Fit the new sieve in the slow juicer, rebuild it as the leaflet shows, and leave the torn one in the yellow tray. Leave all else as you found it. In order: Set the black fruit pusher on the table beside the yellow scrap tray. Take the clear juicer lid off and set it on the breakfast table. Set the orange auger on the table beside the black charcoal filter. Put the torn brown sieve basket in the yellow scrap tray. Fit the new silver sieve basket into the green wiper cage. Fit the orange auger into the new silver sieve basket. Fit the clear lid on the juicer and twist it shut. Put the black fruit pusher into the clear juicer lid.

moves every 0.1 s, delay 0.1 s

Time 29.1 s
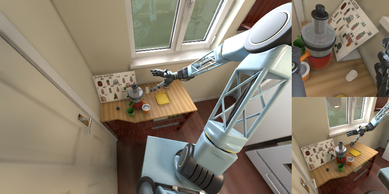C553 R514648406411543517509481598152t500408676i530590678m500590678r470590678e589529323

hold
Ri500503499r500503499
Ri500513494r500513494
Ri500520490r500520490
Ri500528483r500528483
Ri500521485r500521485
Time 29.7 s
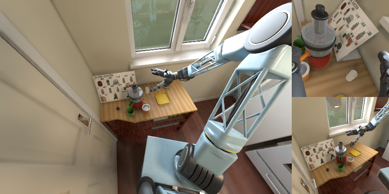C553 R514648406411543517509481598152t500407676i530611668m500590678r470611668e589529323

Ri500511491r500511491
Ri500505496r500505496
hold
Ri500507494r500507494
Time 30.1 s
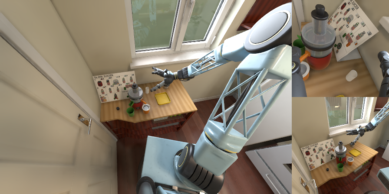C553 R514648406411543517509481598152t500407676i530620661m500590678r470620661e589529323

R500497500499502499500t500504500m500497500
R499492499498504497500t500507500m500493500
R496484497496507495500t500510500m500490500
R493479496494510493500t500510499m500490499
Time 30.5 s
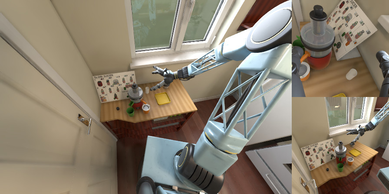C553 R513645405414547520514484598145t500414676i530625657m500583679r470625657e586524319

R489476495492513491500t500510499m500490499
R485476494491514489500t500508500m500490500
R480478492491514489500t500506500m500490500
R477481491491514489500t500506500m500489500
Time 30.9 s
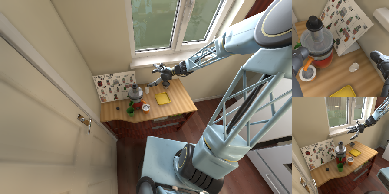C553 R508636403425560529530492595122t500425676i530625657m500570678r470625657e572513304

R476484491491514489500t500507500m500489500
R474485491492514489500t500508500m500489500
R474488491492513490500t500508499m500489500
R476491492493512491500t500508500m500488500
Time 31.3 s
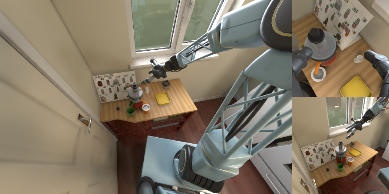C553 R498631400441573534548498588100t500433676i530625657m500556678r470625657e559506290

R479493493493511492500t500508500m500495500
R480494494494510492500t500509500m500495500
R480494494494510493500t500510500m500496500
R480494494494510493500t500510500
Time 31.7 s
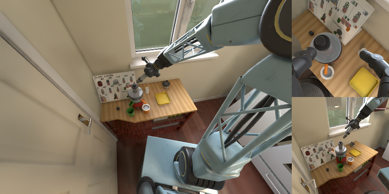C553 R490628397454582535560500580083t500442676i530625657m500549678r470625657e551504284

R480496493494509493500t500509500
R480496494494509493500i500499501m500486498r500499501
R480497494494510493500t500500499i500500499m500499500r500500499
R479497494494510492500t500502500
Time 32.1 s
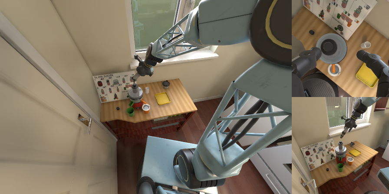C553 R482627395466588533570501571067t500450676i530624658m500540677r470624658e545504283

R478497493494511492500
R479497494494511492500i500503497r500503497
R482499494494510493500i500503497r500503497
R487499496496507495500i500503497m500501500r500503497
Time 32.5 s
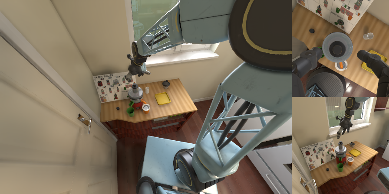C553 R474626392480594529580498561071t500451676i530620661m500546678r470620661e539505285

hold
R499500499499501499500i500503497r500503497
R501500500i500503497r500503497
Ri500503497r500503497
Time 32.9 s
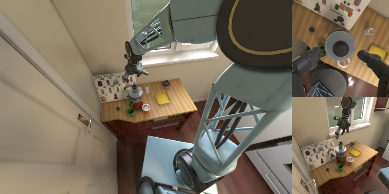C553 R473626391483595528581497558071t500451676i530618663m500546678r470617663e537506286

R500502500t500502500i500507494m500498500r500507494
R503512500t500505500i500508493m500495500r500508493
R505523501
R505533502t500505500m500495500
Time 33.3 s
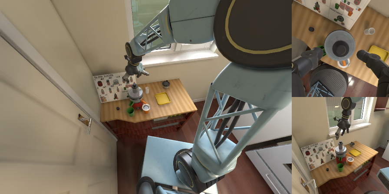C553 R474630392483595527581497558065t500454676i530621660m500543678r470621660e537506288

R504535501t500505500m500495500
R502531500t500505500m500495500
R501524499t500505500m500495500
R500514499t500505500m500495500
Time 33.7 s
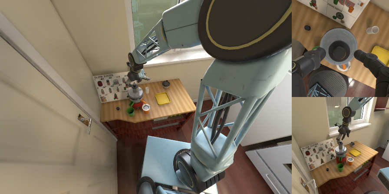C553 R475642392483595527581498558054t500459676i530621660m500537678r470621660e534509294

Rt500505500m500495500
Rt500506500m500495500
Rt500506500m500495500
Rt500506500m500495500
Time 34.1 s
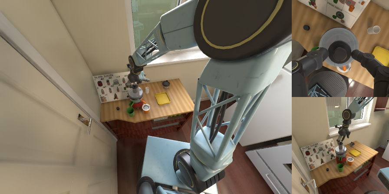C553 R474644392483595528581497558042t500465676i530621660m500531678r470621660e534509295

Rt500506500m500495500
Rt500506500m500495500
Rt500506500m500495500
Rt500506500m500495500
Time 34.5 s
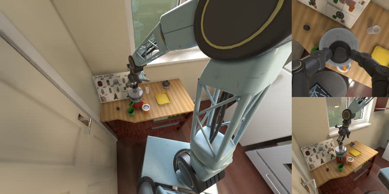C553 R474644392483595528581497558030t500472676i530621660m500525678r470621660e534509295

Rt500506500m500495500
Rt500506500m500495500
Rt500504498m500495498r500503497
Rt500510496i500499500m500484494r500499500
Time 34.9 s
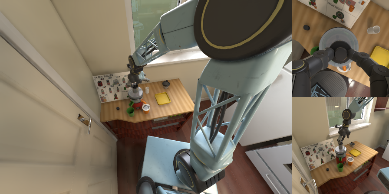C553 R474644392483595528581497558023t500476676i530621660m500523679r470621660e534509295

Rt500516493i500496503m500473488r500496503
Rt500518492i500493505m500471487r500494505
Rt500519493i500494504r500495504
Ri500497502r500496503
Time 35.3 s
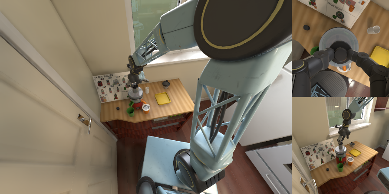C553 R474644392483595528581497558021t500477675i530609669m500521677r470613667e534509295

R501494500t500518493i500499500r500496503
R501484500
R500472500
R500462500
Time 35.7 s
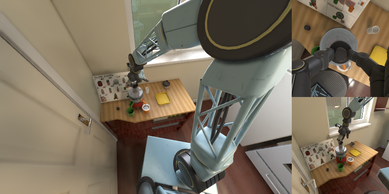C553 R475638392483595528581498558021t500477675i530603673m500521677r470609669e535508292

R500460501
R501466500
R500478501
R500490501
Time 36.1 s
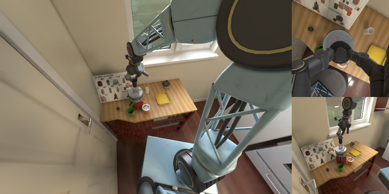C553 R475625392483595528581497558021t500477675i530603674m500521677r470609669e538505285

hold
hold
hold
R503489501i500505497r500499501
R507479504500499500500
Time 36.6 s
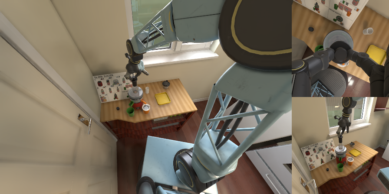C553 R475623392483595527581498558021t500477675i530603673m500521677r470609670e539505285

R517477512
R528487520500498500500
R535505527
R537521527
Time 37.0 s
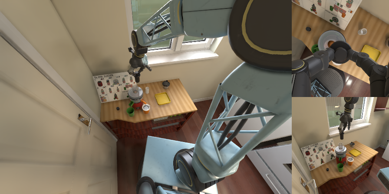C553 R484618399483595527580497560021t500477675i530607671m500521677r470608670e541505285

R534534524500499500500
R530541521500498500500
R526546518
R522548516501499500500
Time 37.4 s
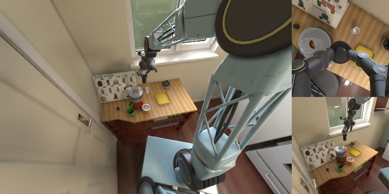C553 R497633408482595526579498562021t500477675i530607671m500521677r470608670e542509297

R519550514501499500500
R517551511500498500500
R514552509
R512553508501499501500
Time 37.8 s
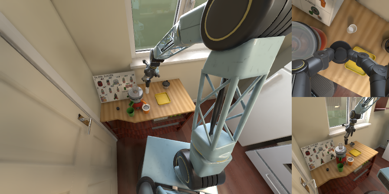C553 R504654413481595526577498563021t500477675i530607671m500521677r470608670e543515311

R510554506501499500500
R510554505501499500500
R506554504500499500500
R505554504500499500500
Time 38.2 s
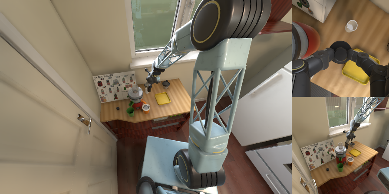C553 R507676416481595526576498565021t500477675i530607671m500521677r470608670e545524326

R504555503500498500500
R503554502
R502548500501499501500
R501539500
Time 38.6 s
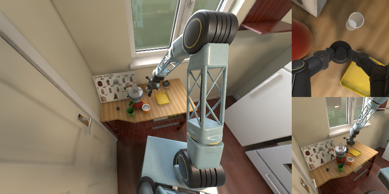C553 R508698417480595525575498567021t500477675i530607671m500521677r470608670e546536341

R501527499
R500516500
R500507499
hold
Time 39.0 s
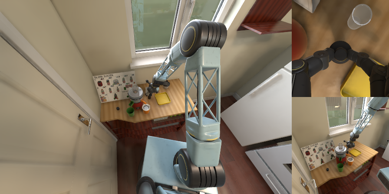C553 R508706417480594526575498567021t500477675i530607671m500521677r470608670e547541346

hold
hold
R500501500t500509497m500485495
R500500500t500499500m500499500
Rm500501500
